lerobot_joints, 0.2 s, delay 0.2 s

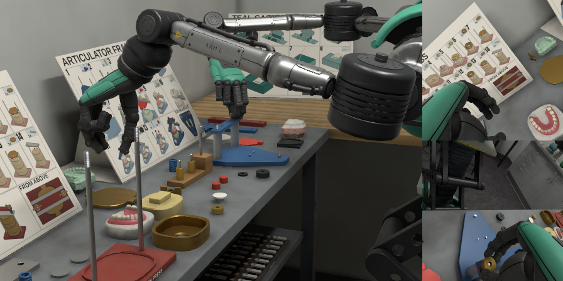R joints 102 34 -93 67 128 -95 -99, 530 -142 99, 0 -1 -100, -69 73 -1, 15, tips 15 32 124, 23 62 125, 6 62 124, -10 40 64, -21 39 58. L joints 85 87 -63 102 82 -66 16, 526 440 174, 0 0 -100, -100 1 0, 28, tips 15 -26 124, 23 -69 125, 6 -68 125, -10 -40 66, -21 -39 59. Torso joints 200. Base. Camera -33 1378 479, 37 -89 -27, -93 -38 -1
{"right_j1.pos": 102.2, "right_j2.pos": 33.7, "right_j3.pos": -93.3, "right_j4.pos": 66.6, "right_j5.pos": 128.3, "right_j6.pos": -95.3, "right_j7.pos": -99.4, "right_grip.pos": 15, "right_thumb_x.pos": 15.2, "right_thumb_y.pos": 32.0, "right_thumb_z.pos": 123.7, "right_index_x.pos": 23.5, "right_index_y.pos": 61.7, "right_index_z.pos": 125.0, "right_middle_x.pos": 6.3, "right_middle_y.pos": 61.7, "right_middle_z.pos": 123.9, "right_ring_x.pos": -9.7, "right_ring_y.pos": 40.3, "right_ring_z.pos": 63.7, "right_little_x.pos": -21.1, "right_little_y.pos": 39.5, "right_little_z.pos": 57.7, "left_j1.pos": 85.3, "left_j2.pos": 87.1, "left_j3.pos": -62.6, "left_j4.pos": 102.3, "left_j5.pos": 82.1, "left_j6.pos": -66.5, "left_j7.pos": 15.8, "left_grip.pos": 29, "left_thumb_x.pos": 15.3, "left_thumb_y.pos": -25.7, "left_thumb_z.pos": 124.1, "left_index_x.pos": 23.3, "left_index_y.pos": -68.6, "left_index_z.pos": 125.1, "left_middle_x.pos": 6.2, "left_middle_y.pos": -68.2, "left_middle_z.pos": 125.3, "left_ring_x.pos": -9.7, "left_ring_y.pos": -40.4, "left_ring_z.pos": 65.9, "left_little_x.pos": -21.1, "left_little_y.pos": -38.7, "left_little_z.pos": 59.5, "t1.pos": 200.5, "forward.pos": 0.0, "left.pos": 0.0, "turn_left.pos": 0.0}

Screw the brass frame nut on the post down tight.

{"right_j1.pos": 103.6, "right_j2.pos": 41.3, "right_j3.pos": -94.6, "right_j4.pos": 76.4, "right_j5.pos": 129.1, "right_j6.pos": -82.8, "right_j7.pos": -83.8, "right_grip.pos": 0, "right_thumb_x.pos": 17.7, "right_thumb_y.pos": 51.4, "right_thumb_z.pos": 117.7, "right_index_x.pos": 22.0, "right_index_y.pos": 52.2, "right_index_z.pos": 121.8, "right_middle_x.pos": 5.5, "right_middle_y.pos": 53.6, "right_middle_z.pos": 121.7, "right_ring_x.pos": -9.7, "right_ring_y.pos": 40.4, "right_ring_z.pos": 59.1, "right_little_x.pos": -20.9, "right_little_y.pos": 40.2, "right_little_z.pos": 54.2, "left_j1.pos": 85.5, "left_j2.pos": 87.2, "left_j3.pos": -62.4, "left_j4.pos": 102.4, "left_j5.pos": 82.2, "left_j6.pos": -66.7, "left_j7.pos": 15.8, "left_grip.pos": 29, "left_thumb_x.pos": 14.5, "left_thumb_y.pos": -26.0, "left_thumb_z.pos": 124.1, "left_index_x.pos": 23.4, "left_index_y.pos": -68.5, "left_index_z.pos": 125.1, "left_middle_x.pos": 6.3, "left_middle_y.pos": -68.1, "left_middle_z.pos": 125.3, "left_ring_x.pos": -9.8, "left_ring_y.pos": -40.3, "left_ring_z.pos": 65.1, "left_little_x.pos": -21.0, "left_little_y.pos": -38.6, "left_little_z.pos": 59.0, "t1.pos": 199.1, "forward.pos": 0.0, "left.pos": 0.0, "turn_left.pos": 0.0}
